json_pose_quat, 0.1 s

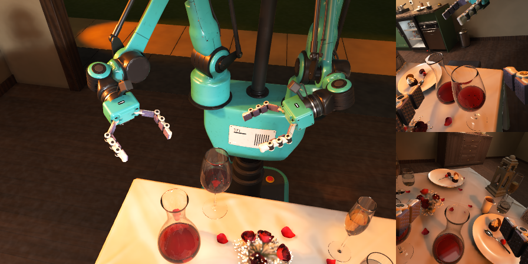R 514 -247 1092, 60 72 -34, 77 -64 0, 116. L 383 -3 1070, 40 -86 -33, -91 -42 0, 116. Camera 1038 0 1654, -72 -17 -67, -21 98 -2
{"right": {"position": [0.514, -0.247, 1.092], "rotation": [0.242, -0.743, -0.346, -0.519], "gripper": 0.116}, "left": {"position": [0.383, -0.003, 1.070], "rotation": [0.310, 0.687, -0.438, 0.490], "gripper": 0.116}}

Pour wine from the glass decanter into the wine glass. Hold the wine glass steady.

{"right": {"position": [0.514, -0.247, 1.062]}, "left": {"position": [0.383, -0.003, 1.040]}}
